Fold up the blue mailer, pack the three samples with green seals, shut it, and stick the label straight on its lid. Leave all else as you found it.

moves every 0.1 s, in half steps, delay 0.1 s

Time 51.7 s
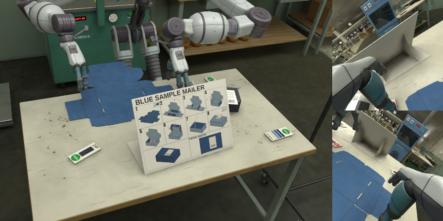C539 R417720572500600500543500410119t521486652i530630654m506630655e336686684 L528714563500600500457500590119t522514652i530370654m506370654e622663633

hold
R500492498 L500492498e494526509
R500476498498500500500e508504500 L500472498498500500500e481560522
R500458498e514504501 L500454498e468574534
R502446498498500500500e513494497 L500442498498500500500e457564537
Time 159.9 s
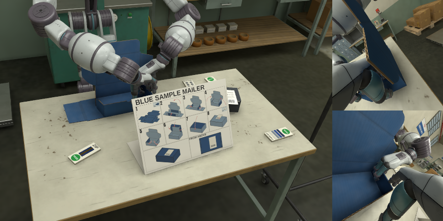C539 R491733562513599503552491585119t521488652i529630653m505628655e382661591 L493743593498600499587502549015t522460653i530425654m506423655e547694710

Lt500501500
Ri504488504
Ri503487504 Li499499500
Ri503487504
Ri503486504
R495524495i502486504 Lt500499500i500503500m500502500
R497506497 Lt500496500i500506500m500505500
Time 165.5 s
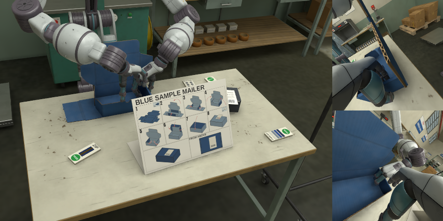C539 R475720555512599503558491581117t521489653i530626655m506626654e368654587 L492744589503600508590494543036t522470653i530414654m505414654e544693702

R351510468532540487500t500505500m500495500e354532528 L487508477516510491500t500503500i500497500
R352522477532540487500i500497499m500496500e360534540 L492522488510506494500t500503500
R352530483534540487500t500504500i500496500m500496500e368534550 L497534495t500502500
R355534490533540489500t500504500i500495500m500496500e377532556 L500528502500500500500
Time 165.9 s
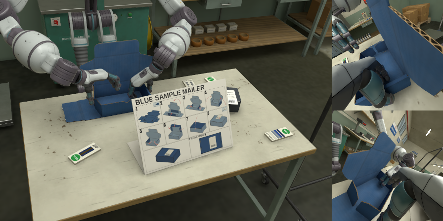C539 R444723549524595520576469557106t521495653i530621655m506621655e337660593 L489748586508598516592486537042t522474653i530411654m505411654e540692690

R364534492529536488500t500508501i500495501e391524555 Lm500497502
R415524493518522492500t500501500i500499500m500499500 L503516503t500499500i500499501
R470512495t500502500i500499500m500499500 Lm500495503
R505502497502502500500t500510501i500493500m500495500
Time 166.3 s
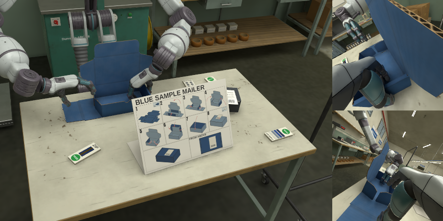C539 R421728549536589529583455534097t521499654i530616655m506618654e315665603 L489748585508599515592487537042t521476653i530412654m506414653e539692690

R506504499t500499500i500501500m500499500 Lt500498499m500493503
Rt500497499m500501500 Li500498500m500493503
Rt500494499 Lt500498499i500498500
Lt500498500m500492504
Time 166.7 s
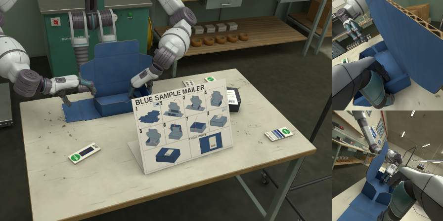C539 R422728549536589529583456533096t521500654i530617655m506617654e315665603 L489748585507599515592488537042t522475653i530411655m506413653e539692690

R501500496
R503498495 Lm500491504
Li500497500m500490504
R501500496 Lt499498500
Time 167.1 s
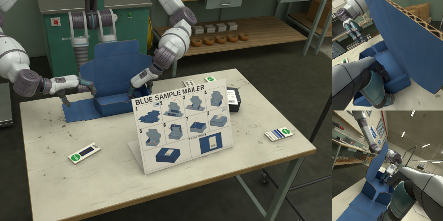C539 R422728548536589529583456533098t521498653i530617655m506617654e315665603 L489748585507599515592488537042t522474653i530410654m506412653e539692690

Li500498501m499490505
Lm499489505
R496504507504498499500t500502500i500499500m500497500
R485518538515494497500i500501500m500499500 Lm499488505
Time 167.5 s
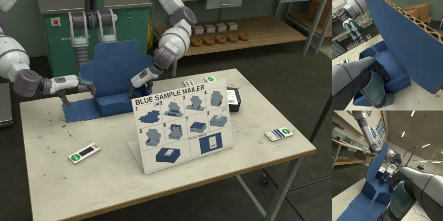C539 R422728548536589529583456533098t521498653i530617655m506617654e316665603 L489748585507599515592488537043t521474653i530409655m506412654e539692691

R476538562523490497500t500509501i500495500m500497500
R472554559521490497500t500501500i500499500 Lt500499500i500500499m499487505
R474558541515494497500t500503500i500497500m500495500e499524514
R475552521508496500500t500502499i500497499m500495500 Lm499486504
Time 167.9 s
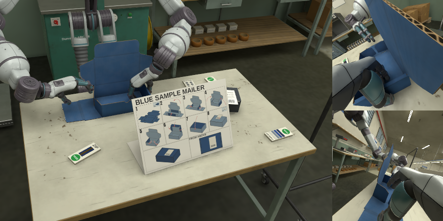C539 R416736560536583543580449532091t521503654i530615655m506614654e314670607 L489748586507599514592488537043t521474653i530409655m506412654e539693691

R489538512i500494500m500495500 Li500501500
R535522518t500504500i500496500m500495500 Lm500485504
R573510529t500505500i500495500m500495500
R587504530t500505500i500496500m500495500e530512493 Lt501499500m500484505
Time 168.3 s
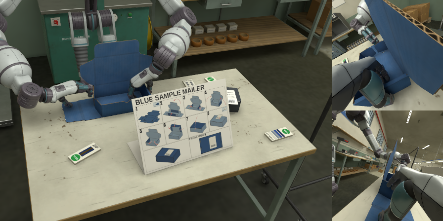C539 R419743565535582545580448531081t522507653i530609655m506608654e315674608 L489748586508599514592487537043t521474653i530410654m506412654e539692691

R582504535t500504500i500495500m500495500e524510493
R576504552t500505500i500495500e512512503 Lm499484505
R563506564i500498500m500499500e500514510 Lm499483505
R534502539t500513500i500493500m500496500
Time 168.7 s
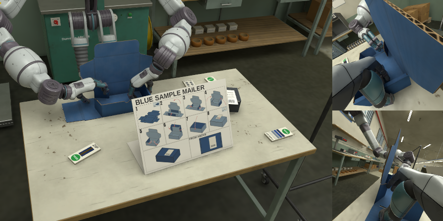C539 R436743575534582546580449532069t522513653i529602655m506602654e321677607 L489748585508599514592488537042t521474653i530410654m506411654e539693691

R510496510496502499500t501519498i500488499m500493499
R500482500490506498500t502528495i500482497m500488498
R494468492484510498500t501521496i500484497m500489498 Lt500501500m499482504
R479454466480510498500t499489502i501506501m499501501
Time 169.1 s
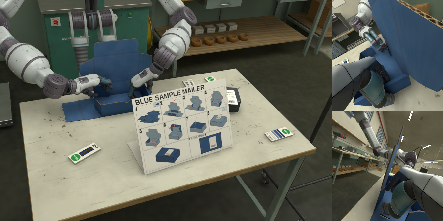C539 R439741578536584540581450532033t523536650i529587653m506593653e318677609 L489748586507599514592488537043t522474653i530410654m506411654e539693691

R464452441480510498500t498483504i501511503m499502502 Lm498482504
R452462421482510498500i501513503e466462498
R450480415482510498500t500498500i500499500m500498500e476470497
R451504417484508498500t500501500e488486499 Lm499482505
